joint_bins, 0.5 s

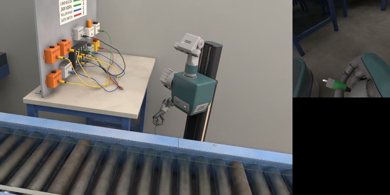R joints -60 7 52 67 121 -80 -74, -86 -364 369, 25 65 -71, 93 -37 -1, 2, tips 19 34 106, 19 57 108, 6 45 63, -10 43 56, -22 42 51. Torso joints 391. Base. Camera 1139 989 1486, -56 -71 -43, -81 58 9

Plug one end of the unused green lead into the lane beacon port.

128 128 129 129 128 128 129 0 128 128 128 128 128 128 128 128 128 128 128 128 128 128 128 161 128 128 128
